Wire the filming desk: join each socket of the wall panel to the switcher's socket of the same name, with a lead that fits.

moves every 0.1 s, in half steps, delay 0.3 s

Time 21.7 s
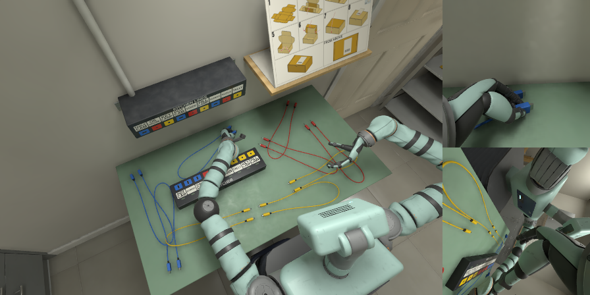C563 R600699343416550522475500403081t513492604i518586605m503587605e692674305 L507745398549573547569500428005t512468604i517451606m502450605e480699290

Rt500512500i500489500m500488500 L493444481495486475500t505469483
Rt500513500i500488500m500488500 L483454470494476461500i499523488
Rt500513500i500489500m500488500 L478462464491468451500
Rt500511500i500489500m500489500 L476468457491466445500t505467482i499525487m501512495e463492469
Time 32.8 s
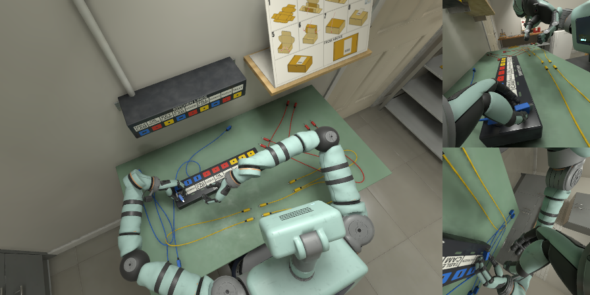C563 R480708311424558529473513405023t513521604i518557605m504557605e586672345 L448734314538580454423500436017t513473605i514441605m503446606e424699249

Lt500496500m500507499
Lt499501500i501501500m500507499
L503500497i501502500m500502499
Li502502500
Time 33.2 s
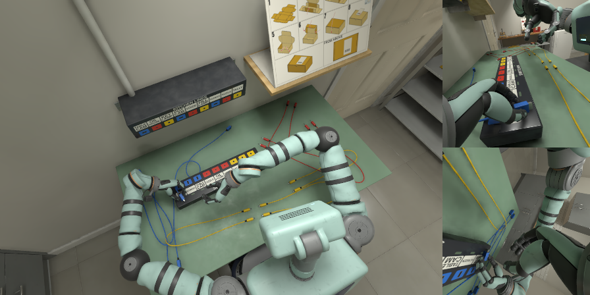C563 R480708311424558529473513405023t513521604i518557605m504557605e586672345 L448734314538580454423500436011t513470605i514443605m503449606e424699249

Li502503500
Li502503500
Li501503500
Li501503500
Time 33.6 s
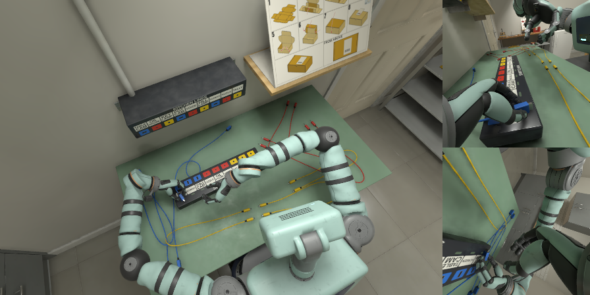C563 R480708311424558529473513405023t513521604i518557605m504557605e586672345 L448734314538580454423500436012t513472605i515446605m503449606e424699249

Li501504500
hold
Lt500498499i501500500
Lt502481493i500510496m501507497
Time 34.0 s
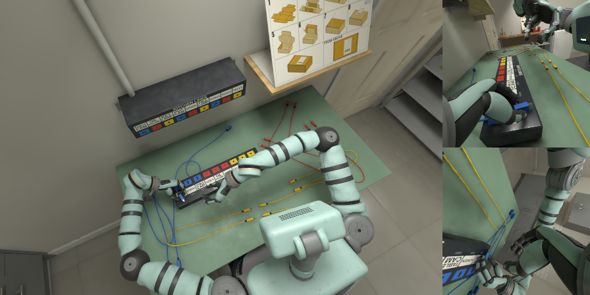C563 R480708311424558529473513405023t513521604i518557605m504557605e586672345 L448734314538580454423500436011t512472605i517449605m503449606e424699249

Lt505465482i499520490m501513494
Lt507458472i498528484m501517491
hold
Lt507461473m501518491
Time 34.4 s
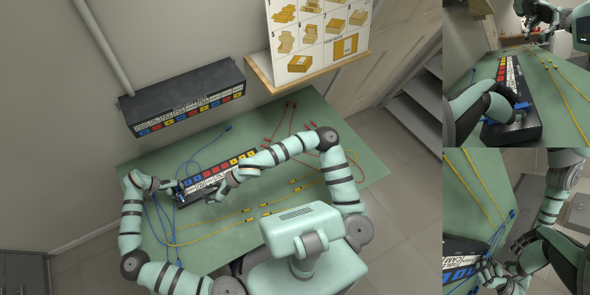C563 R480708311424558529473513405023t513521604i518557605m504557605e586672345 L448735314538580454423500436007t513469604i518450605m504450605e424699249

Li498528484
hold
hold
hold
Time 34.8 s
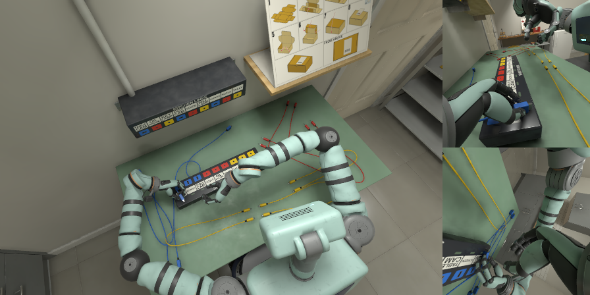C563 R480708311424558529473513405023t513521604i518557605m504557605e586672345 L449734314538580454423500436005t513468604i518450605m501450605e424699249

L500492497
L500482497
L504462498502500501500t505462475i499527485m504513493
L507446498507500504500t502468481i499523488m504510494
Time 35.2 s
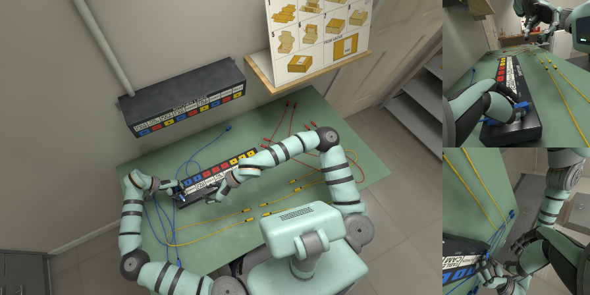C563 R480708311424558529473513405023t513521604i518557605m504557605e586672345 L448734314538580454423500436005t514468604i517450605m500452605e424699249

L510442498519502511500t501470484i499521490m502509495
L514448499533506517500
L520464498546508523500
L524478499556510529500
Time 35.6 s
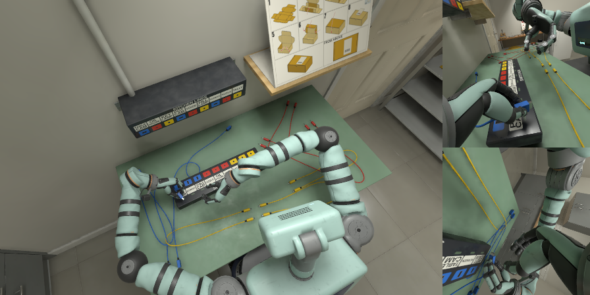C563 R480708311424558529473513405023t513521604i518557605m504557605e586672345 L449725314534585460423501436006t514469604i519450605m505451605e424694246

L527486499561510533500t504466480i497523488m501513493
L528490500563510534500t505463476i497525486m502515492e493488440
L530494502562510531500t506460472i497527483m502516491e498484443
L529498503561512530500i498527484e501488443
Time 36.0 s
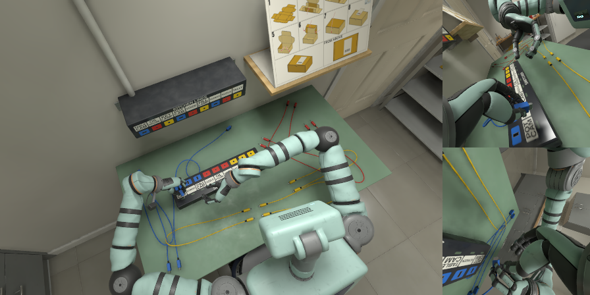C563 R480708311424558529473513405023t513521604i518557605m504557605e586672345 L452720315512599496418508444006t513469604i519451605m502450605e422691234

L523500504560510532500m498516492e501492449
L519504508556510529500m502516491
L510508519548510524500
L500516528539506519500t506465479i499523488m503514493
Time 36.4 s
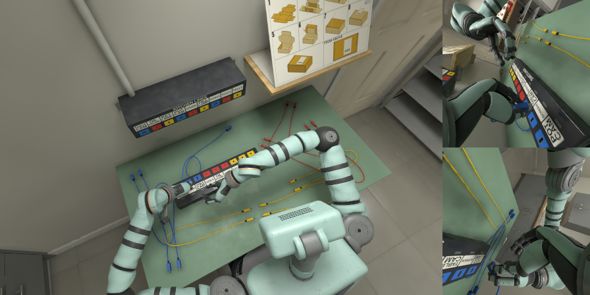C563 R480708311424558529473513405023t513521604i518557605m504557605e586672345 L457720318488590542411509455005t512469604i518451605m500451605e422687221

L491522539524504512500t506468482i499520490m498513494
L485526542513502506500
L487524534m499514493
L492516519t508465478i500523487m500515492
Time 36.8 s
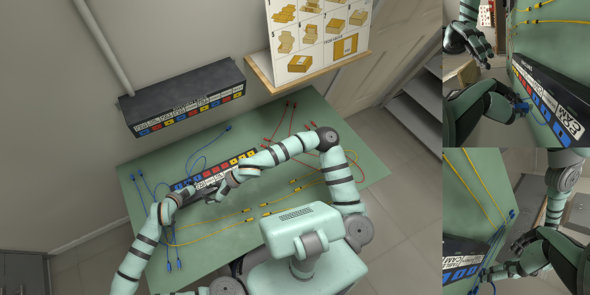C563 R480708311424558529473513405023t513521604i518557605m504557605e586673345 L457723325479572566408507462006t511469604i517452604m505449606e422690220

L499506507t507465479i500523488
Lt506470484i500519491m500513494
hold
Li498519490
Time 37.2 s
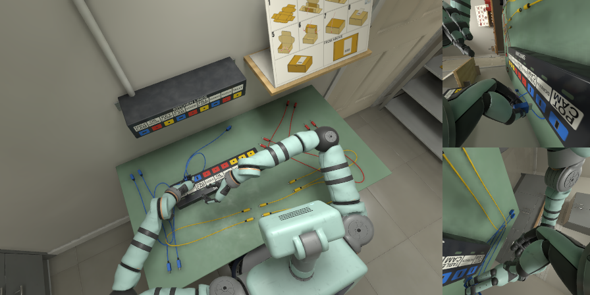C563 R480708311424558529473513405023t513521604i518557605m504557605e586672345 L454728330478570568407508463006t512469604i517451605m506450605e421694223

hold
hold
L504500498500498500500
L504506498501496498500
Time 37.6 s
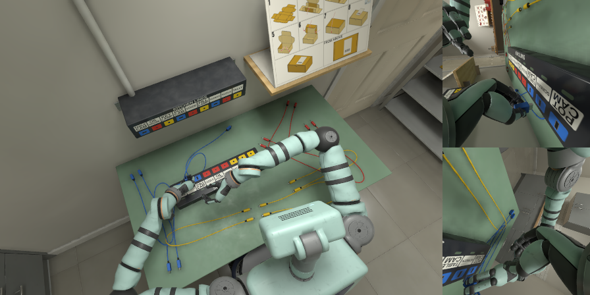C563 R480708311424558529473513405023t513521604i518557605m504557605e586672345 L454728330478570568408508463006t512469604i519452605m505450605e421694224

L503512500501492496500
L504516498501490496500t507469483
L504516498
L504512498500498500500
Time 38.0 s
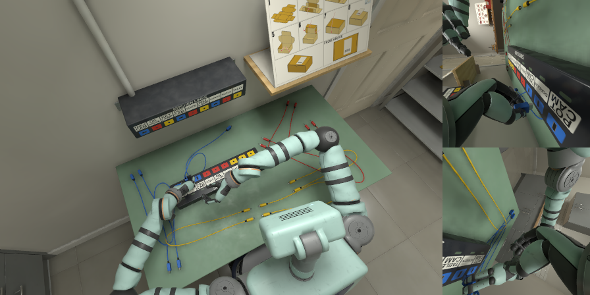C563 R480708311424558529473513405023t513521604i518557605m504557605e586672345 L454730330477570567409509459006t512469604i519452605m505450605e421695223

L504508498500498500500
L501506498t506468481i497521489
Lt507464478i497523487m500515492
L503504500t508461474i497526485m500516491
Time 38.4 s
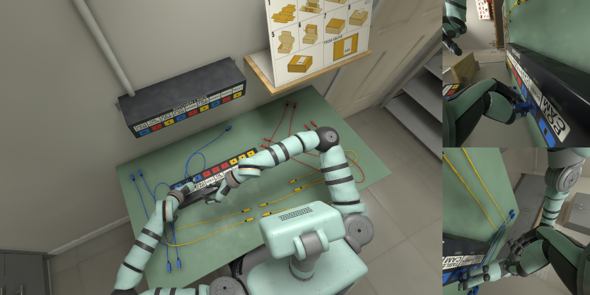C563 R480708311424558529473513405023t513521604i518557605m504557605e586672345 L455732330476570567410511457006t513469604i519451605m504450605e421695223

Lt509460472i498527484m499517491
hold
hold
hold
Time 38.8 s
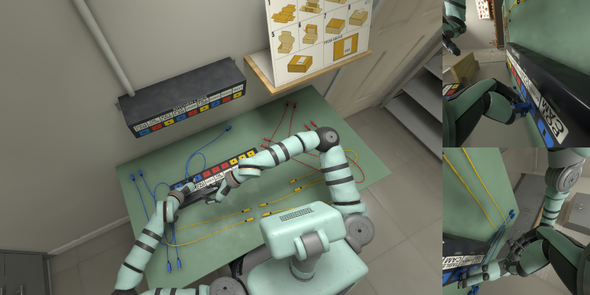C563 R480708311424558529473513405023t513521604i518557605m504557605e586673345 L455733330476570567410510457005t512469604i518451604m503450605e421696223

L502506501
L500510500
L500514500
L500516503
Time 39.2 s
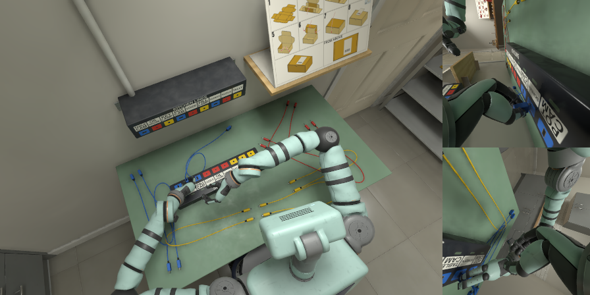C563 R480708311424558529473513405023t513521604i518557605m504557605e586673345 L455733330476570567410510457005t512469604i517451604m505450605e421696223

L500518503
L499520502t508460472i499526485m499516491
hold
hold
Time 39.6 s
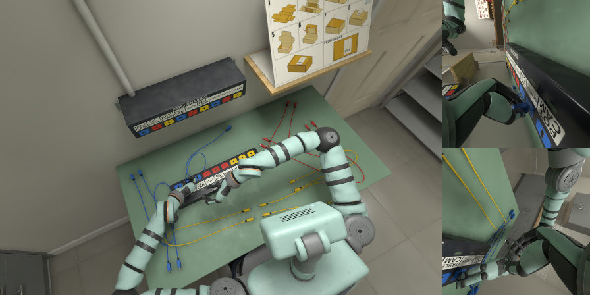C563 R480708310424558529473513405023t513521604i518557605m504557605e586673345 L455734330476569568410511457005t510468604i517451604m505450605e421697224

L499506502
L499498502
L499498502
hold
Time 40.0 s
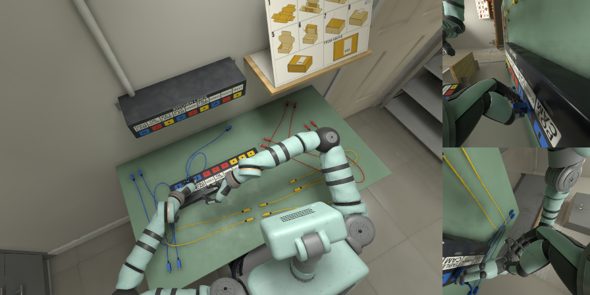C563 R480708311424558529473513405023t513521604i518557605m504557605e586673345 L455735330476570567411511456005t510468603i518451604m509449605e421697224

hold
hold
L503496500500500500500
hold
hold
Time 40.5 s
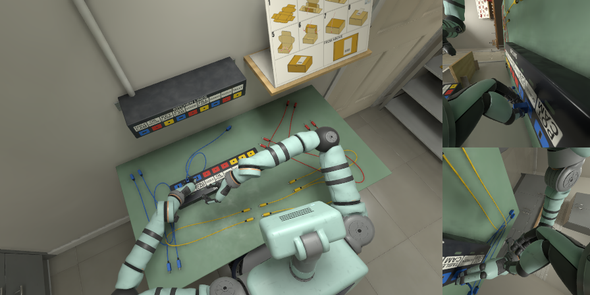C563 R480708311424558529473513405023t513521604i518557605m504557605e586673345 L455734330476570567411511456005t510468603i518451605m508449605e421697224

hold
L504496498500500500500
hold
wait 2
R517494501 Lt505470484i499519491m496513494
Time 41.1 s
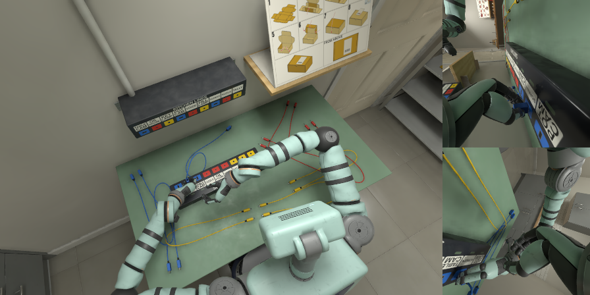C563 R480708311424558529473513405023t513521604i518557605m504557605e586672345 L455734330476570567411511456005t510468603i518451605m508449605e421696223

R533490507499500502500 Lt501490497i500506498m498504499
R555484515497500503500 Lt500501500i500499500m501500500
R577480523496500505500 Lt501501500i501499500m502499500
R593476529498498506500 L505496494t500501499i500498499m501498499
R604472532499498504500 L509494484500500503500t500501499i500498500m501498499
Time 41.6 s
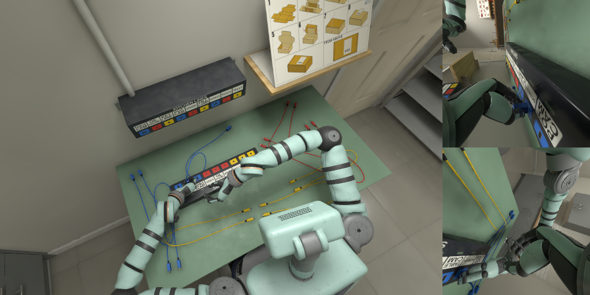C563 R484707312424558529473512405023t513521604i518557605m504557605e593673346 L455734330476570567411511456007t510469604i517450605m507449606e421696223

R608470530497498503500 L515490466t501507499i500493500m500494499
R608470530497498503500 L523486454t502509501m499496500
R608472533497500503500 L528478448502504504500t502507501i500496501m497498500
R608472533497500503500 L531470448505508512500
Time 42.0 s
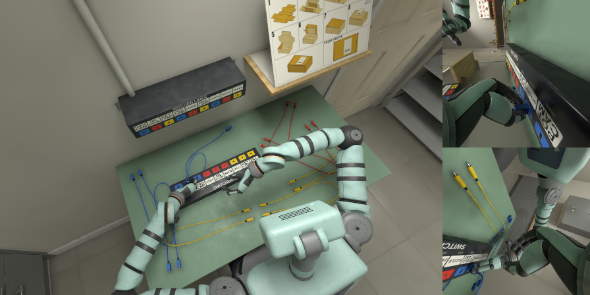C563 R505702319421555527473509404023t513521604i518557605m504557605e618677346 L456734328475570567411510456012t510471603i518448605m508446605e421694220

R608472533496498502500 L532462462512514526500m497501500
R608472533496498502500 L532454480518522538500
R609470534497498503500 L530452499521528549500m498500500
R608470533497498503500 L524450515523530556500
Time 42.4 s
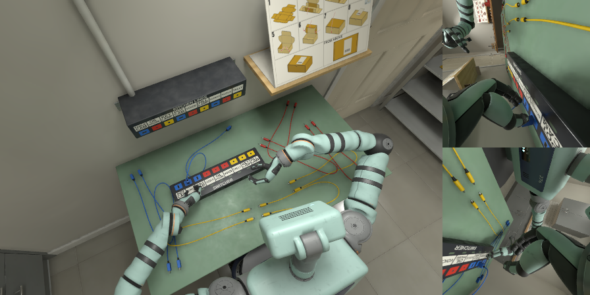C563 R529696327420554526473506404023t513521604i518557605m504557605e643681336 L462728317473566570408505460023t512479604i518443606m506443605e423686212

R605470533497500503500 L522452526521532559500
R605472533497500503500 L521456534521532559500
R598474530496498505500 L521460541521532559500e494510563
R583476525e519484453 L520462545519532561500e498504564
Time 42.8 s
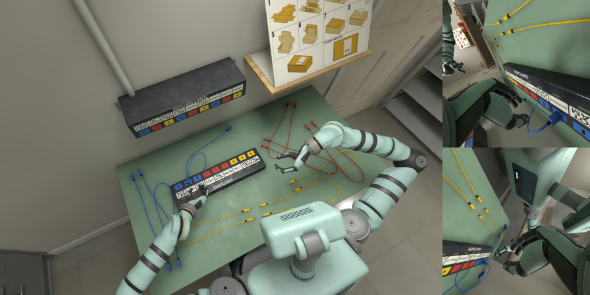C563 R553690334418553524474503404023t513521604i518557605m504557605e660676318 L468717319469541586406473479023t512479604i518443606m504443605e422686217

R560482519499500502500e512496473 L517466548519532561500e502502567
R538488511499500502500 L516470553518532559500e504500564
R517492504 L515474554516534558500
R506496500 L513478556514534558500
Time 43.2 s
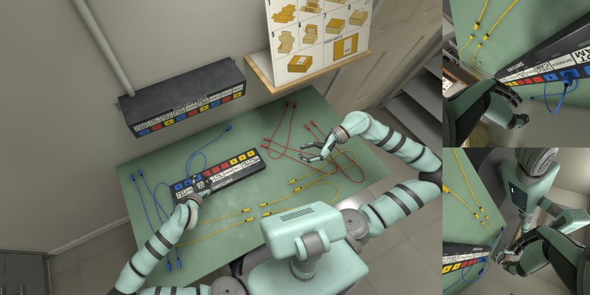C563 R572685341417551523474501403023t513521604i518557605m504557605e666672305 L472708329479515597425434494024t512479604i518443606m503443605e422687230

L513482556514532558500
L512486557514532558500
L511488559512532557500
L511490559512534557500
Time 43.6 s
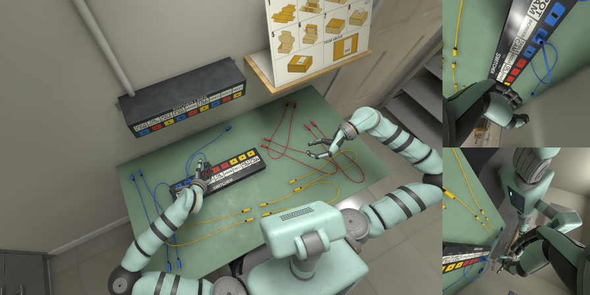C563 R576684342417550522474500403023t513521604i518557605m504557605e666672304 L476703342502500600461408501024t512479604i518443606m503443605e424686244

L509494557512534557500
L509498557511534556500
L509502557511534556500
L509504557511534559500e531482547
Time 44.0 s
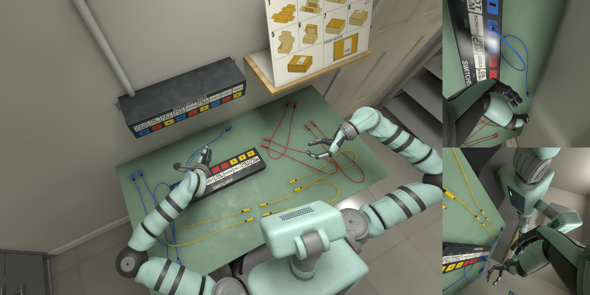C563 R576684342417550522474500403023t513521604i518557605m504557605e666672304 L480701356529498596505400497024t512479604i518443606m503443605e429683256

L509508557510534560500
L511512556510534560500
L511516556510536560500
L510520553508536562500
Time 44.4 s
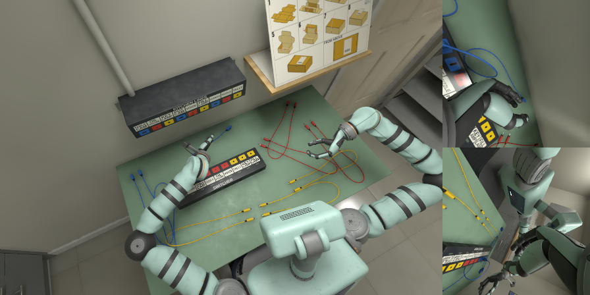C563 R576684342417550522474500403023t513521604i518557605m504557605e666672304 L483702369552510585545412483024t512479604i518443606m503443605e436679266

L511526549508536562500
L511530546507534560500
L511534543507534560500
L512540539507534560500
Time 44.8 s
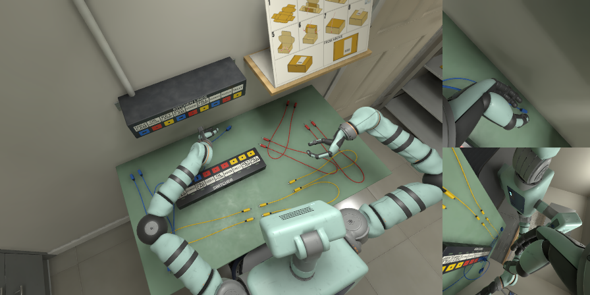C563 R576684342417550522474500403023t513521604i518557605m504557605e666672304 L486708382564535569572443461024t512479604i518443606m503443605e445678277

L514548533506532558500
L514554530504526551500
L512558523503518537500
L511556515503512521500
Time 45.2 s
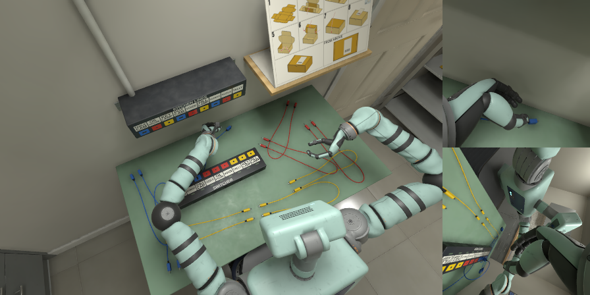C563 R576684342417550522474500403023t513521604i518557605m504557605e666672304 L489717391558561554577481439024t512479604i518443606m503443605e454679285

R498496496 L508542506
L504526501502500501500
L501512498
L501502496500500500500
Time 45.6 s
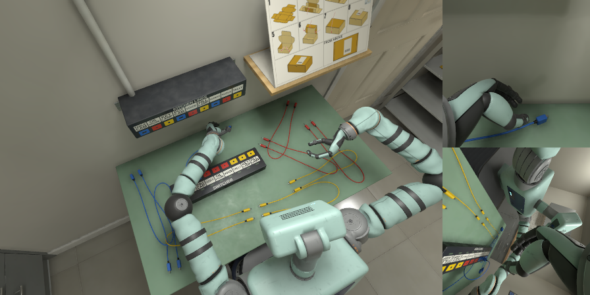C563 R576684342417550522474500403023t513521604i518557605m504557605e666672304 L491731396548573548571500429024t512479604i518443606m503443605e460685290

hold
L500496497
hold
hold
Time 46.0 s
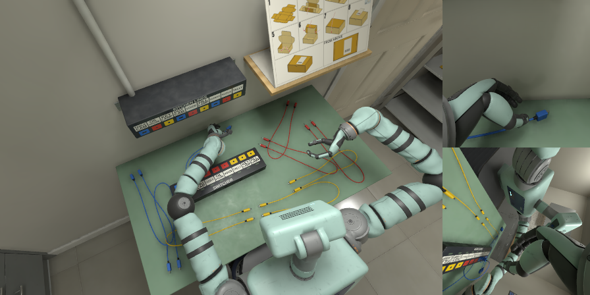C563 R576684342416550522474500403023t513521604i518557605m504557605e666672304 L492734397548574548571500429024t512479604i518443606m503443605e460686291

hold
L497496495
R498496496
hold
L498496496
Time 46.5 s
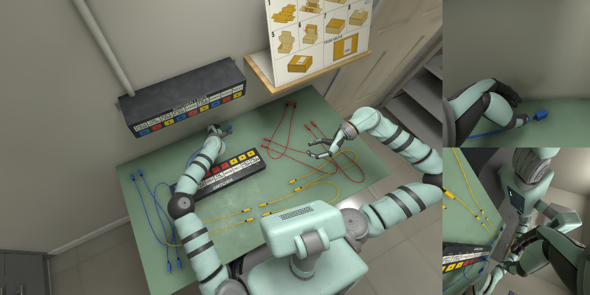C563 R576684342416550522474500403023t513521604i518557605m504557605e666672304 L492733397548573548571500429024t512479604i518443606m503443605e460686291

hold
hold
L504502501
L512510507
L523520519500502500500
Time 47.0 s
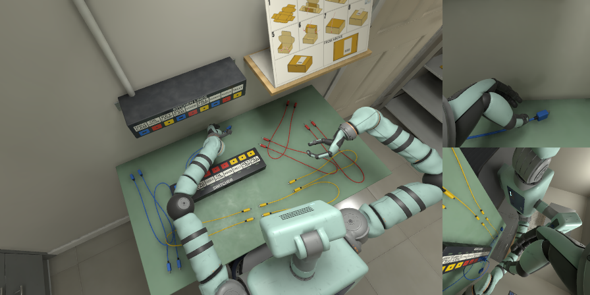C563 R576684342416550522474500403023t513521604i518557605m504557605e666672304 L491733397548573548571500429024t512479604i518443606m503443605e460686291

L528528529500504500500
L528532529
L525530523501502498500
L518526515
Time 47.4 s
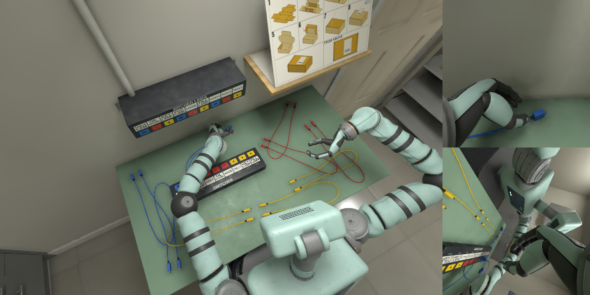C563 R576684342417550522474500403023t513521604i518557605m504557605e666672304 L495737400549574547570500428024t512479604i518443606m503443605e466691295

L512520507
R498498496 L504514501502500501500
L501508498
L501502496
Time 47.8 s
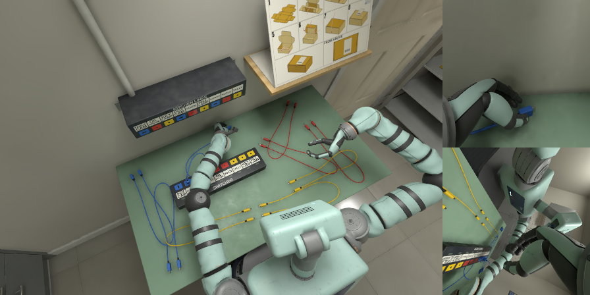C563 R576684342417550522474500403023t513521604i518557605m504557605e666672304 L500744406550573546569499427024t512479604i518443606m503443605e474698298

hold
hold
Lt501498500i500504500m500502500
Lt501495500i500506500m500504500
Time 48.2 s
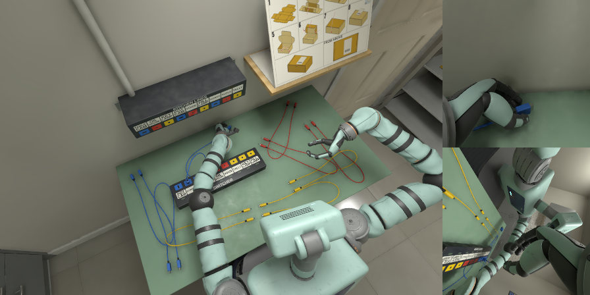C563 R576684342416550522474500403023t513521604i518557605m504557605e666672304 L500746407549573547569500427023t512479604i518443606m504443605e475699298

Li500506499
Lt500496500i500506499m500504500
Lt500496500i500506500m500504500
Li500504500m499504500
Lt500501500i500499500m499504500
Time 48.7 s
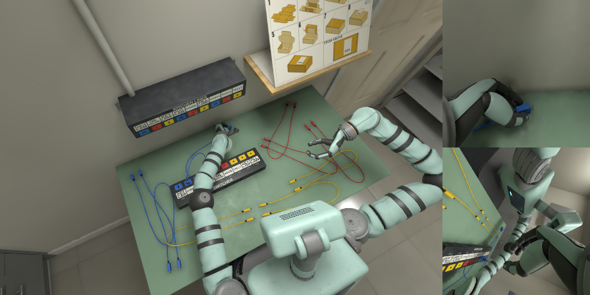C563 R576684342416550522474500403023t513521604i518557605m504557605e666672304 L500746407549573547569501427015t513475604i518449605m504445605e475699298

Lm499504500
Lm500504501
Lm500504501
Lm500504500
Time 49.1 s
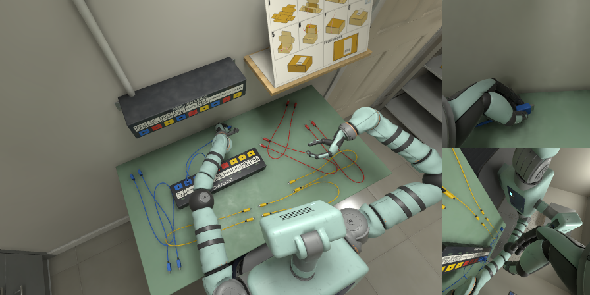C563 R576684342416550522474500403023t513521604i518557605m504557605e666672304 L500746407549573547569501427012t513474605i518451605m503449605e475699298

Lm500505500
Lt500491498i499505499m500503499
Lt502474490i499516493m500507496
Lt505461477i498525486m501512492
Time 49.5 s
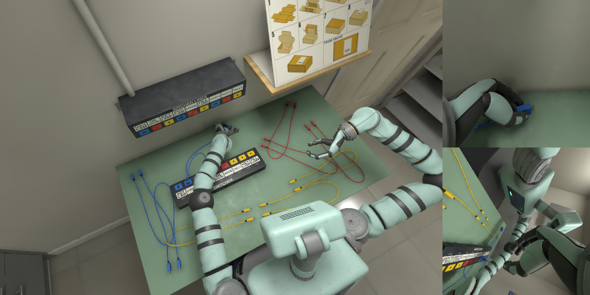C563 R576684342416550522474500403023t513521604i518557605m504557605e666672304 L500746407549573547569501427012t513475604i518450605m503453605e475699298

Lt506459474i498526484m501515491
Lm500516491
Lt505464479i498523487m498515492
Lt506461475i498526485m500517491
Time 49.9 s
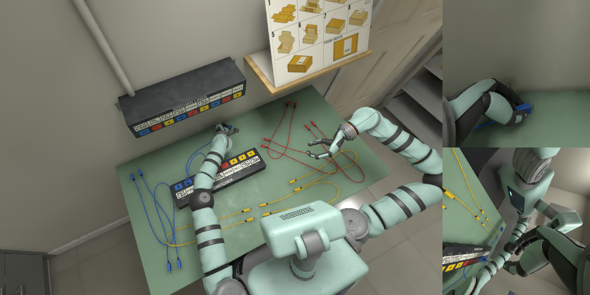C563 R576684342416550522474500403023t513521604i518557605m504557605e666672304 L501746407549573547569500427006t513471604i519453604m506453605e475699298

hold
hold
Li498526484
hold
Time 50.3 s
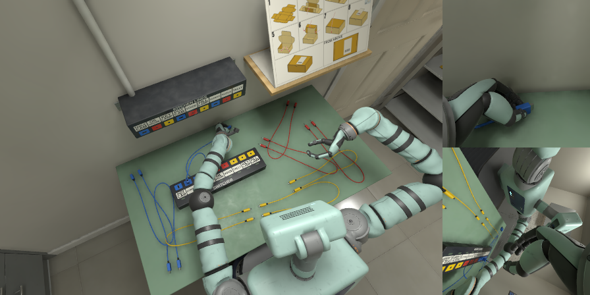C563 R576684342416550522474500403023t513521604i518557605m504557605e666672304 L501746407549573547569500427005t513471604i518453604m504454605e475699298

hold
L500492494
L500482494
L500460494500500497500t505463477i498524486m501515491
